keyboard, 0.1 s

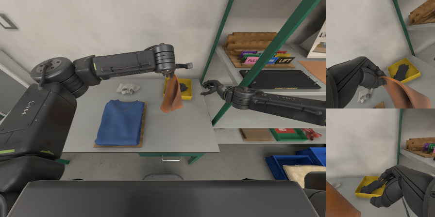R 217 421 426, -65 69 32, 31 -15 94, 45, tips 13 10 104, 18 68 105, 3 68 105, -10 68 102, -23 70 92. L 42 335 436, 17 97 18, 3 17 -98, 0, tips 12 -34 105, 19 -44 106, 3 -40 106, -10 -38 102, -24 -40 91. Base. Head 0 54. Camera 860, 0 82 58, 100 0 0

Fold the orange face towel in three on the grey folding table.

-
